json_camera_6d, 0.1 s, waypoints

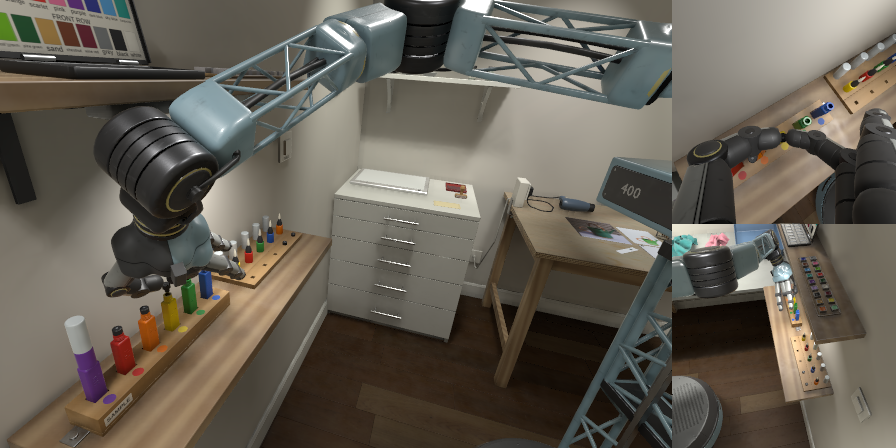R -272 92 545, -36 55 76, 79 -26 56, 5, tips 0 -16 158, 30 110 169, 0 12 160, -30 111 168. Base. Camera 443, 7 -91 -41
{"arm": {"position": [-0.272, 0.092, 0.545], "rotation": [-0.503, -0.796, 0.336, 0.787, -0.261, 0.560], "gripper": 0.005, "thumb": [0.000, -0.016, 0.158], "index": [0.030, 0.110, 0.169], "middle": [0.000, 0.012, 0.160], "ring": [-0.030, 0.111, 0.168]}, "base": [0.000, 0.000, 0.000]}

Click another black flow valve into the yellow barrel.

{"arm": {"position": [-0.272, 0.098, 0.547], "rotation": [-0.508, -0.790, 0.343, 0.784, -0.260, 0.563], "gripper": 0.000, "thumb": [0.000, -0.013, 0.157], "index": [0.030, 0.116, 0.164], "middle": [0.000, 0.009, 0.159], "ring": [-0.030, 0.110, 0.168]}, "base": [0.000, 0.000, 0.000]}
